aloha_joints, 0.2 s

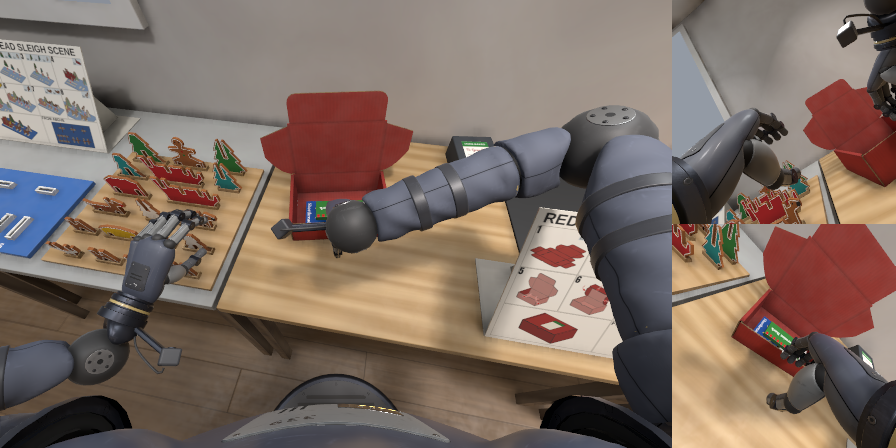R joints 86 19 -111 118 39 -81 108, 447 -1 925, 0 0 -100, 100 5 0, 59, tips 15 10 124, 21 83 126, 4 84 126, -13 84 122, -27 86 109. L joints -9 84 -52 132 90 59 -41, 401 254 998, 82 -28 -50, -48 16 -86, 55, tips 15 -12 124, 21 -82 125, 4 -82 125, -13 -82 122, -28 -84 109. Torso joints 749. Base. Head 0 56. Camera 122 0 1449, 57 0 -82, 0 -100 0
[-0.159, 1.464, -0.899, 2.304, 1.570, 1.024, -0.720, 0.57, 0.015, -0.012, 0.124, 0.021, -0.082, 0.125, 0.004, -0.082, 0.125, -0.013, -0.082, 0.122, -0.028, -0.084, 0.109, 1.501, 0.326, -1.942, 2.060, 0.674, -1.417, 1.887, 0.62, 0.015, 0.010, 0.124, 0.021, 0.083, 0.126, 0.004, 0.084, 0.126, -0.013, 0.084, 0.122, -0.027, 0.086, 0.109, 0.749, 0.000, 0.000, 0.000, 0.000, 0.969]

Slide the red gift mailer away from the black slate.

[-0.158, 1.464, -0.899, 2.304, 1.571, 1.023, -0.721, 0.57, 0.015, -0.012, 0.124, 0.021, -0.082, 0.125, 0.004, -0.082, 0.125, -0.013, -0.082, 0.122, -0.028, -0.084, 0.109, 1.483, 0.332, -1.936, 1.928, 0.676, -1.319, 1.797, 0.62, 0.015, 0.009, 0.124, 0.021, 0.083, 0.126, 0.004, 0.084, 0.126, -0.013, 0.085, 0.122, -0.027, 0.086, 0.109, 0.749, 0.000, 0.000, 0.000, 0.001, 0.969]
